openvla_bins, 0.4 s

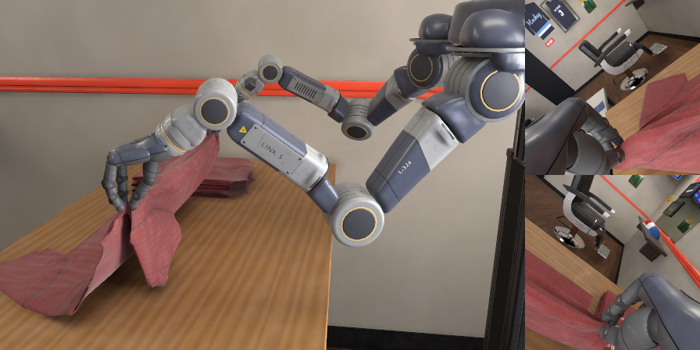R -143 -124 1477, -25 92 30, -96 -28 6, 1, tips 16 35 125, 22 50 126, 9 51 126, -13 48 122, -28 49 109. L -231 43 899, -25 92 30, 96 28 -6, 1, tips 15 -37 125, 21 -54 126, 3 -52 125, -13 -47 121, -28 -49 109. Base. Camera 1309, 0 -96 -28

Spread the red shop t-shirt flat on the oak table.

151 146 130 128 128 130 0 128 128 128 128 128 128 128 128 128 128 128 128 128 128 128 151 146 130 128 127 131 0 128 128 128 128 128 128 128 128 128 128 128 128 128 128 128 128 128 128
